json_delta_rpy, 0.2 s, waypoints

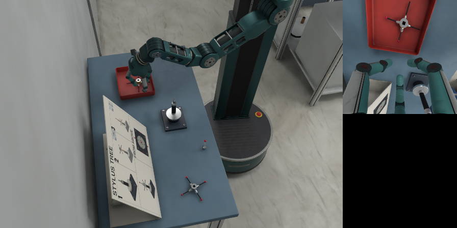R 220 -578 110, 1 0 -100, 23 97 1, 41, tips 0 -29 152, 25 14 152, -25 15 152. Base. Camera 1230 -535 1254, -59 5 -81, 8 100 1

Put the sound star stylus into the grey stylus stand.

{"arm": {"position": {"x": 5.1, "y": 0.8, "z": -1.2}, "rotation": {"roll": 0.0, "pitch": 0.3, "yaw": 0.0}, "thumb": {"thumb_x": 0.0, "thumb_y": 0.6, "thumb_z": -0.1}, "index": {"index_x": 0.1, "index_y": 0.0, "index_z": -0.1}, "middle": {"middle_x": 0.1, "middle_y": 0.5, "middle_z": 0.0}}, "base": {"forward": 33.3, "left": 0.8, "turn_left": 2.9}}
